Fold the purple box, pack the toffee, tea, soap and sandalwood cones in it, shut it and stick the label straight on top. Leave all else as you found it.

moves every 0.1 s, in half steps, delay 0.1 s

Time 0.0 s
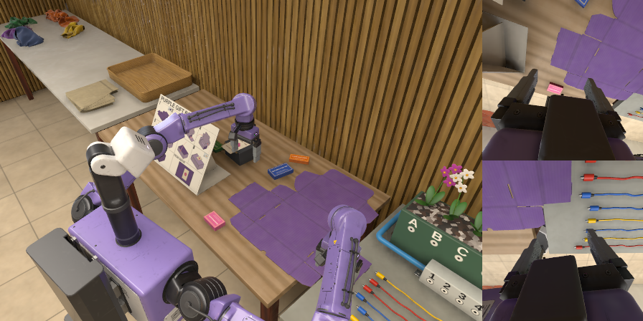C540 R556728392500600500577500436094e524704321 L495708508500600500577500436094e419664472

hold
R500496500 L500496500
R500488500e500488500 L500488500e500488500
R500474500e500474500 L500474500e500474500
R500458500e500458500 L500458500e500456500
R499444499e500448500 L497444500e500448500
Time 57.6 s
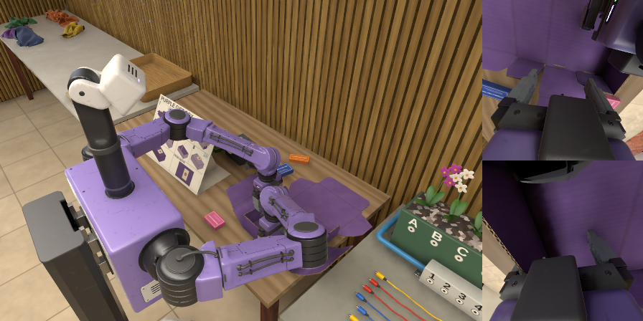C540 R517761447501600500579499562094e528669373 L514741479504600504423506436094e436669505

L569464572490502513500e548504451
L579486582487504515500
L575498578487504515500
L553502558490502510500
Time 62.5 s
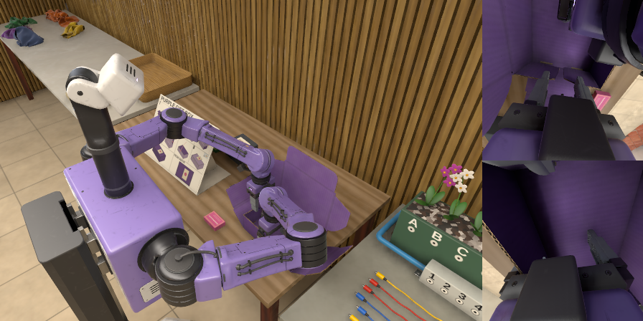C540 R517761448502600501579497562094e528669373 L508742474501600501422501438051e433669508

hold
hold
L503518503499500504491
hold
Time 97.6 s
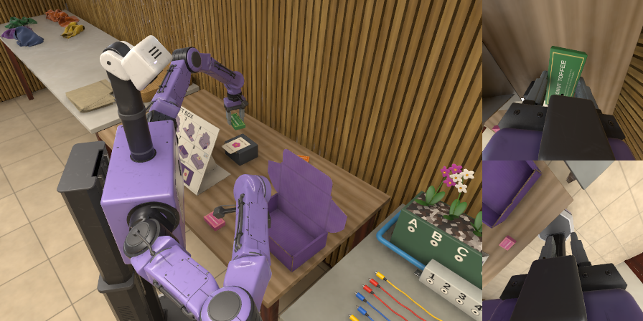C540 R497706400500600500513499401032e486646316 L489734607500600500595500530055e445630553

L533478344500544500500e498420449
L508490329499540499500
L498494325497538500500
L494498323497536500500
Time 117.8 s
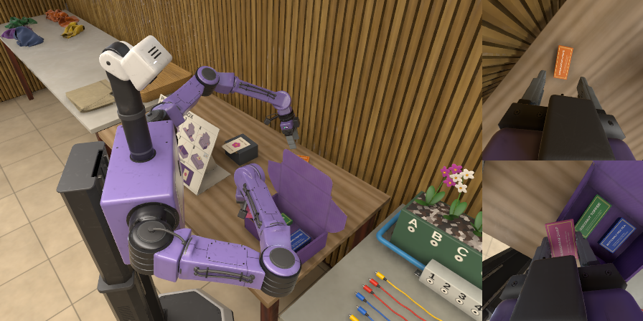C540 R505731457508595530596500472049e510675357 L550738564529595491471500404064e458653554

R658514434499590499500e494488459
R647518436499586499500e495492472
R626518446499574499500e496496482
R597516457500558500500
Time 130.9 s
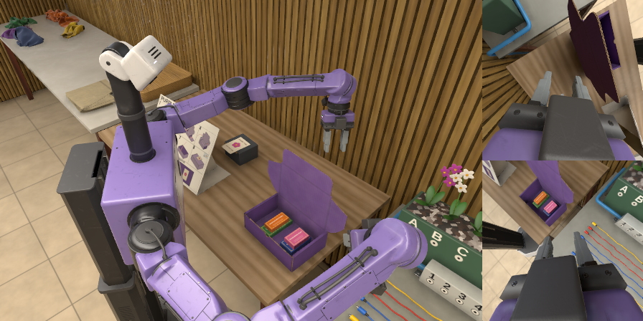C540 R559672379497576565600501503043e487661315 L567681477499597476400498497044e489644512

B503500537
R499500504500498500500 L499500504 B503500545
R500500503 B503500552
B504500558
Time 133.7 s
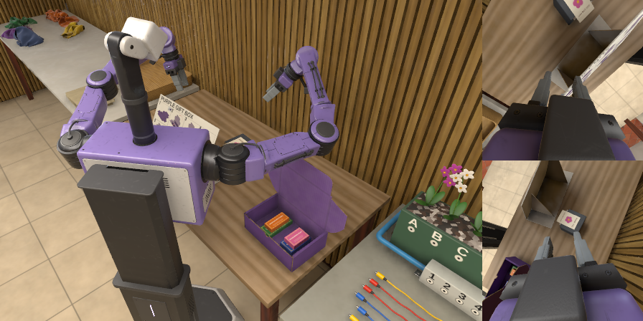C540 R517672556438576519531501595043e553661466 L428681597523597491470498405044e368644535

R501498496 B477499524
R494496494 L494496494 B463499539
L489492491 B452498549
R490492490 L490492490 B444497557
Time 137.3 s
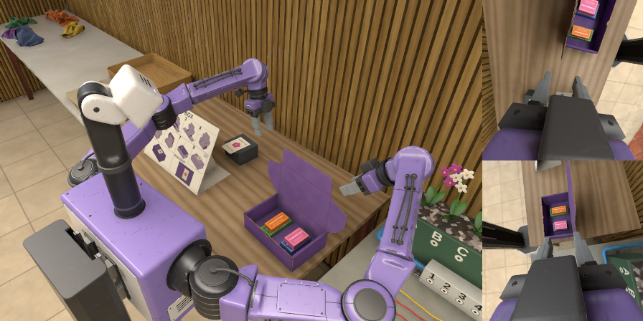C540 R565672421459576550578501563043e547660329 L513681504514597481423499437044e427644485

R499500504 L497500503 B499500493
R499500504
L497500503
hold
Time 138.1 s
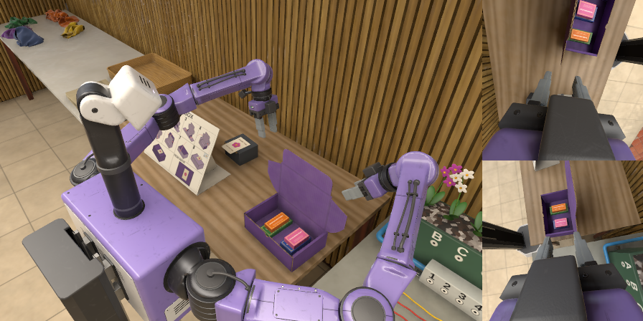C540 R566672418460576550579501561043e546660325 L515681503514597480421499438044e430644485

R524598508500502500500 L512588486
R532626511 L516608482500504500500
R538646511500504500500e499544501 L516606482500504500500
R538648511e500550511 L513588485500504500500
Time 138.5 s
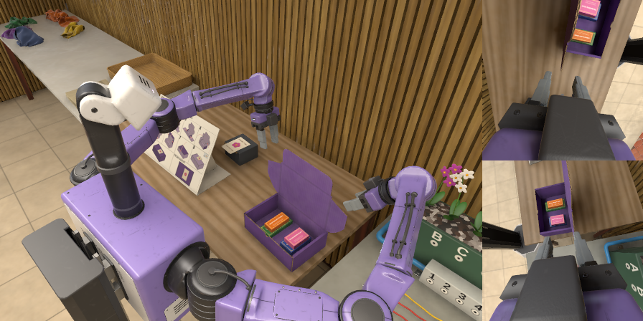C540 R570690420460576551579502561043e546665325 L517696500513597480420498440044e430650487

R531628509499504499500 L507556490
R524600508
R514562503
hold
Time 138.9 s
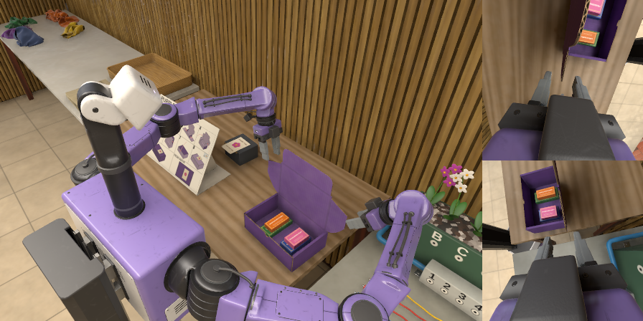C540 R575707421460577551580502560043e546671326 L518703499513597480420498440044e430653487

L500500500
hold
hold
hold
R487522524500498500500 L496518499500498500500
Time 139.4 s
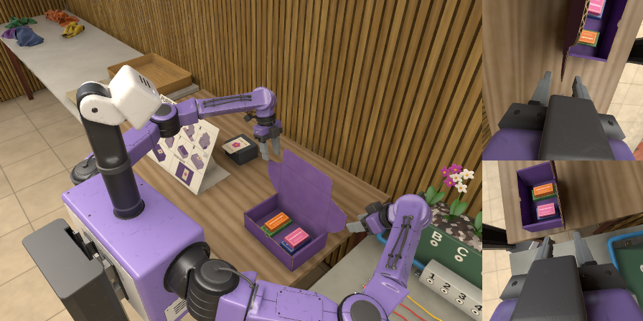C540 R575710421461577551580501560043e546672327 L518703499513597480420499440044e430653487

R474546542 L493538496e488522511
R466560552500496500500 L494556494500496500500
R469558546500498500500 L502560493
R474544533 L504552493
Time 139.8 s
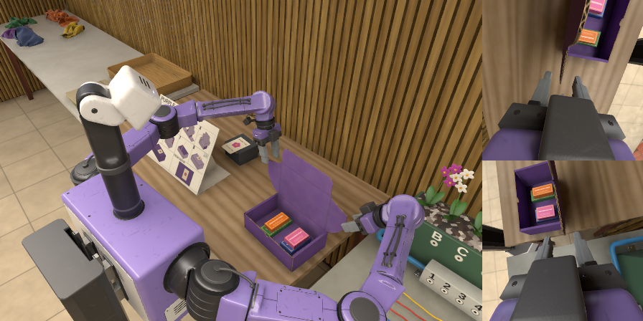C540 R572715426460577550580502560043e546674330 L518708498513597480420499440044e429655488

R483532519500500500460 L504538490500500500460
R490516510500500500460 L503522492500500500460
R496508504500500500474 L501510496500500500473
hold
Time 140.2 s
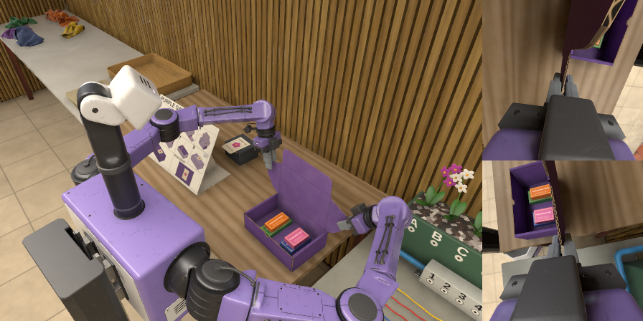C540 R569721430460577550579502561006e546676332 L518715497514597480421499439006e429658488

R497504503500504500500 L500506497500498500500
R492504500500518500500 L496506493500482500500
R483504494500538500500 L489506486500462500500
R471504490499568499500e482488406 L482504476500432500500e447478531
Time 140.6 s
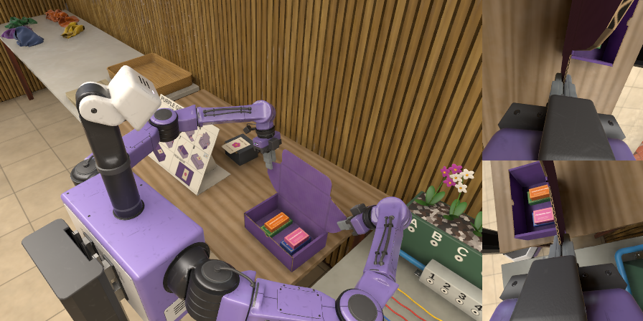C540 R569721430461577551581501559006e546676331 L518715497514597481422499437006e428658489

R459506486499592499500e472478393 L477504464500410500500e441468529
R451506492499600499500e472474405 L478504457500398500500e450458520
R446506496500600500500e477478433 L484504454500398500500e467454509
R446506505503596500500 L491504453500400500500e484452498
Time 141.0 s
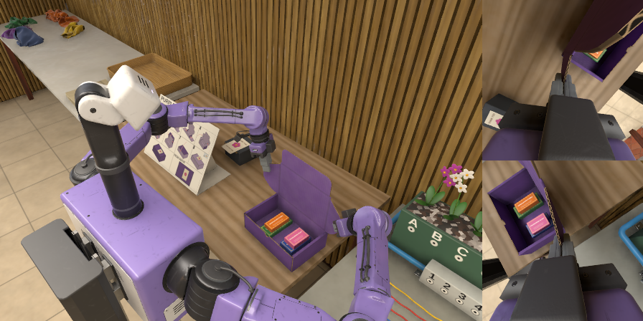C540 R564721428488578561598500519006e542673316 L514715493521597490455500411006e420653493

R450506512504596499500 L497506453499404499500
R453508517504596499500 L501506452500404497500
R454508522507598496500 L504506452502404493500
R458510526511598492500 L508508451503404489500e529440464
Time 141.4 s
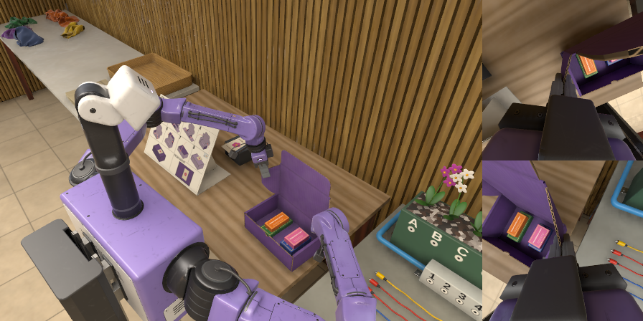C540 R556721428522578559594499466006e541671312 L513715486524597503509501400006e418645493

R461512523517592486500 L507512452506412483500e528444462
R466516519526576481500 L501516455509426475500e522448465
R470520509530554474500 L491522462516448468500e510452471
R473526498535532467500 L479528467523470461500e502458479
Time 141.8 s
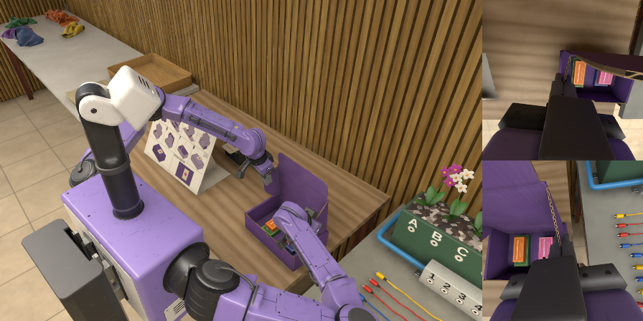C540 R549723431553571546566499425006e544678325 L513717478527594519556501417006e422636487

R475530488535516461500 L471534470529488458500e500470483
R476534484536506457500 L468540472531496457500e506486489
R475534488533500460500e493526513 L472540474528500460500e514504495
R478530491528500465500e512482541 L476536478525502465500
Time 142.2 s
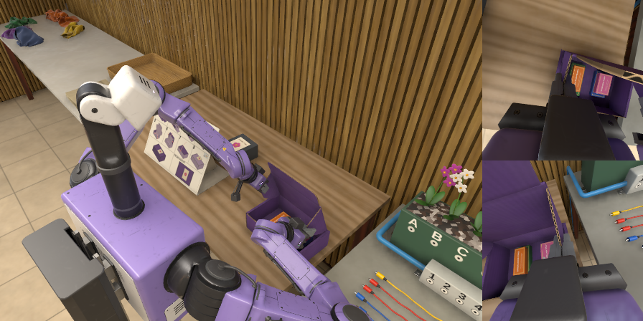C540 R545728430572550549555502417006e543686329 L510722474543582537566499425006e423630484

R485526493523500469500e524450571 L482532481520502469518
R493518493516500479500e521450563 L489522488515502478500
Re513466540 L493514493
hold
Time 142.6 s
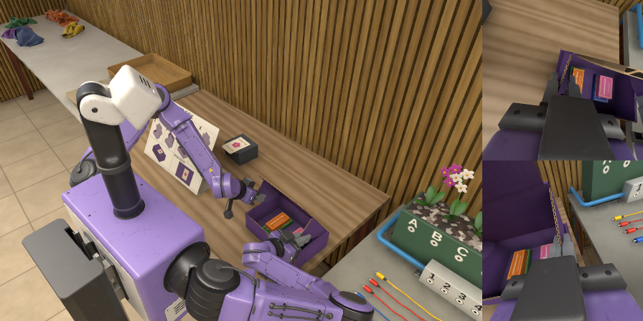C540 R542732429579528555556504417006e545683337 L506727471557568546565497424024e426634484

R501502499
L493492496503502500500
L483484491503506503500
L466462480504506504500
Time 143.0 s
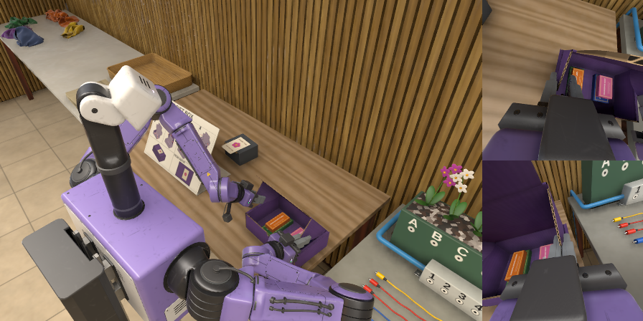C540 R542733428579526555556504417006e545680339 L506727470559566547565496424024e426634484

L452444471501508507500
L451434483501516521500e442414478
L459434509498528538500e432388455
L468436533498538552500e432374429
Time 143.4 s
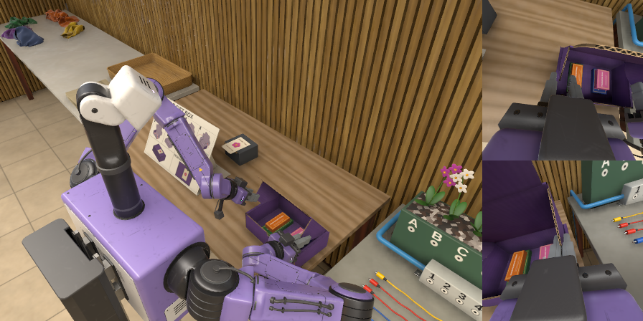C540 R542733428579526555556504417006e545680339 L500720467558568545561500421024e420627483

L481432541496544557540e435396432
L494430539496550554540e437446475
L501430535495554552540e444494517
L506432530493562554519e461528546
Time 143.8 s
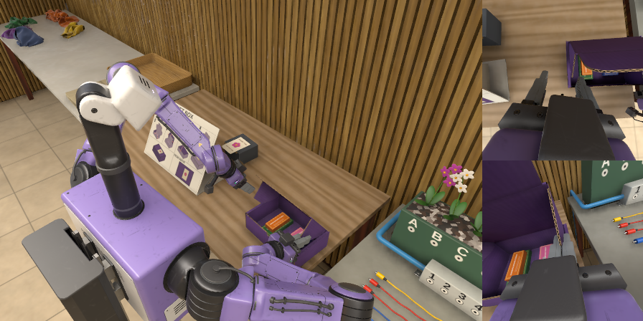C540 R542733428579526555556504417006e545680339 L495710472544583533540515410065e410610474

L518428519495578558500e490546551
L534422506493596559500e526554542
L552422494493610559500e566556523
L570434483490616556500e603556498
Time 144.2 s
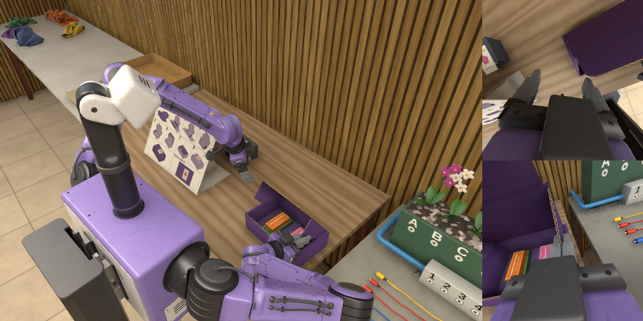C540 R542732428579526555556504417006e545680339 L498698476527595518497520402084e406616481

L594466468491608545500e633564474
L608498457491596534500e647574456
L604520455493574521500
L584526461494554514500
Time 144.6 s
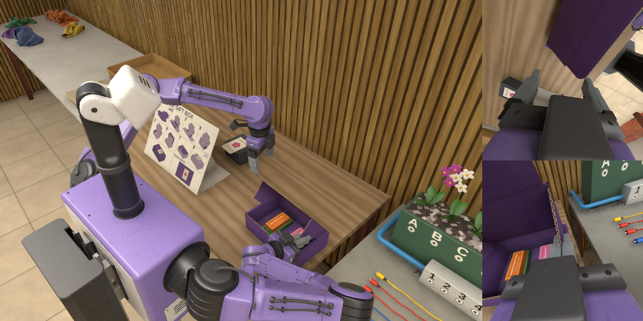C540 R542732428579526555556504417006e545681339 L513691472504600503433505426084e430628477

L553520474
L526512486499514501500
hold
hold
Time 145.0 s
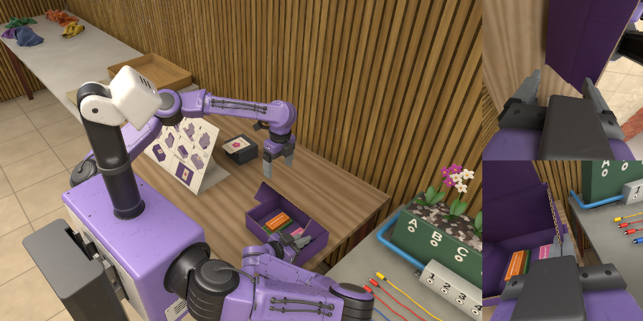C540 R542733428579526555556504417006e545681339 L521694467499600500421499439084e438633473

hold
L501500501
hold
L496506496
L488516487
L479526481
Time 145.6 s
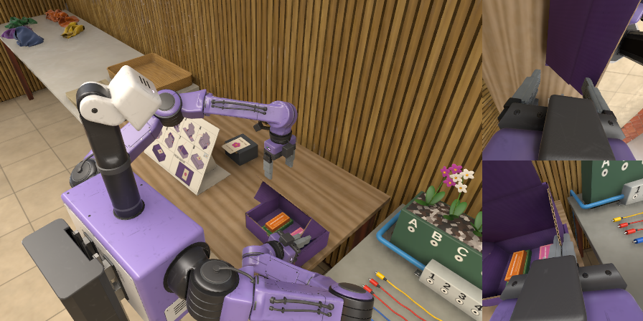C540 R542733428579526555556504417006e545680339 L521694467500600500421500439084e438633473

L474530478
L471536478
L471546478
L476554481
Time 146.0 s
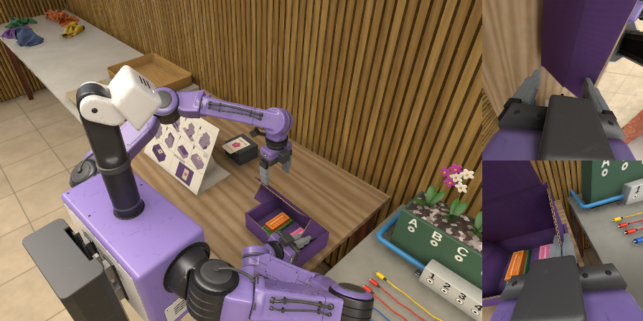C540 R542733428579526555556504417006e545681339 L518699464500600500421500439083e435632475

L482562484e497520517
L490568493497500503500
L499568499496500507500
L508566506494500508500
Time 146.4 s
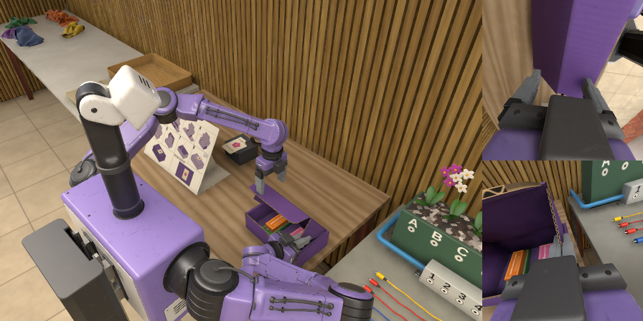C540 R542733428579526555556504417006e545680339 L514707462499600500421499439084e434634477

L514562512493500510500
L520558515493500510500
L522550517494500508500
L524542519494500508500
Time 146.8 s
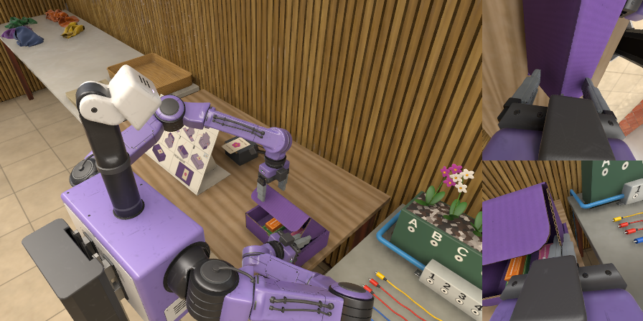C540 R542733428579527555556504417006e545680339 L516716463493600495421492439084e439641476

L524534519494498506481
L515526513
R500500500501500499514 L503516503499500501500
L494510497
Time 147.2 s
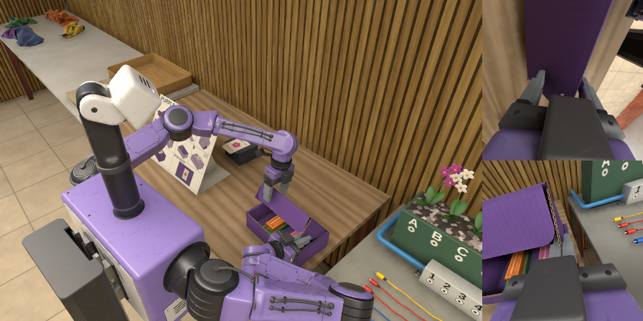C540 R543733428579526555556504417006e545680339 L519722465489599492422486439066e444648473

hold
R494498494499498499500
R486492483496494499500
R468486470496494499500
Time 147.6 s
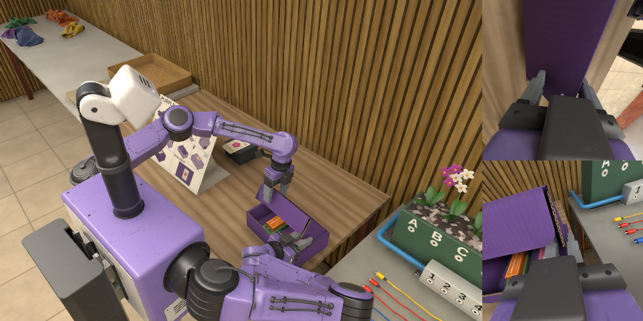C540 R542733428579526555556504417020e545680339 L519722465489599492421487440066e443648473

R450482457
R460482444499498499500e502486476 L494510497504500493500
R494488436e509448478 L489520491513500485500
R534492429497508497500e510434473 L483532488522498474500e461468532
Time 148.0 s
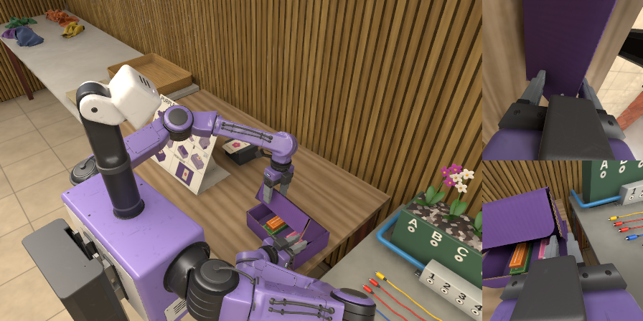C540 R536730421578526557559502419020e546678334 L518723465491599494421489440066e442646475

R559496426490524496500e503454469 L480540485528498465500e456460529
R575496422485538493500 L478546485531500460500e460458522
R581496422480546491516 L479548484531500457500e472456508
R585494430472538494500 L482548487529502458500e486458494
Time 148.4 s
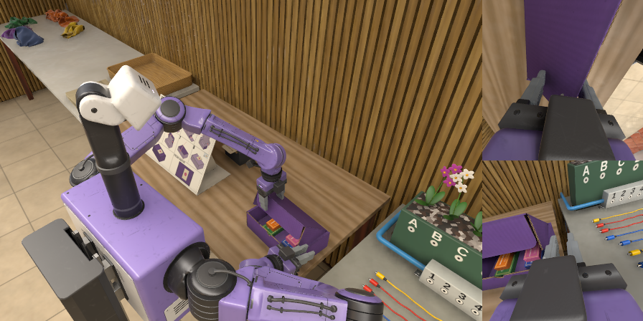C540 R543729410583527549551498414020e546672330 L516728463508599508421511439066e437641478

R586492445466522499500 L485546487528502462500e500464480
R578490469462502506500 L487536490515500478500e506480483
R562492493460484513500 L489524491500500500516e504502496
R548490512461472518500 L489514491484500518500
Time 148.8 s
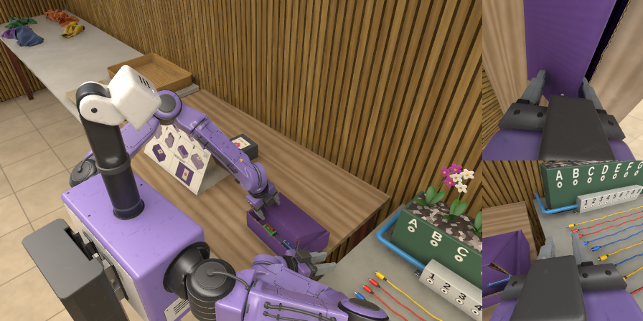C540 R556728401590532531538482409036e545668322 L514735461529593523426537444067e435635476

R538490522464464521500 L487508493478500529500
R535490525466460522500 L485510490474500533500
R533490526466460522500 L482512487474500533500
R532490525466460522500 L485516487475500529500
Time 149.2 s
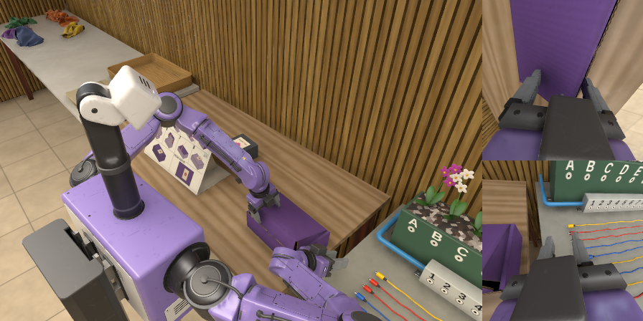C540 R564727403578550538557468425036e540660309 L512736459516598513422520441083e436640478

R532488525467460521500 L487518490478500526500
R533488523467458521500 L492520494484500521500
R535488522466458519500 L494524497488500514500
R534488520466458519500 L497526497
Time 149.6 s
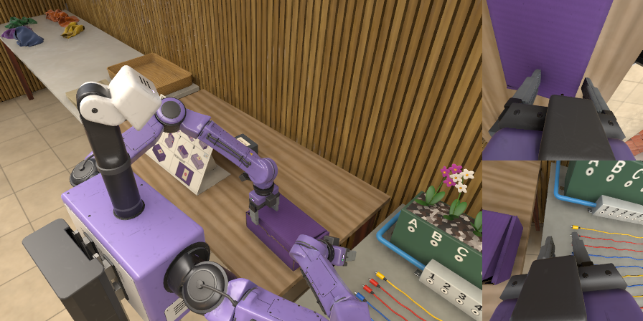C540 R569726407564564542574464443036e538659306 L510738458504600503421505439083e437644479

R532488519466460519500 L499528499
R532488519466460522500 L497504500
R534488518466460522500 L497470500499500501460e493488504
R534488518466460522500e517462553 L477438511500500503460e469464516
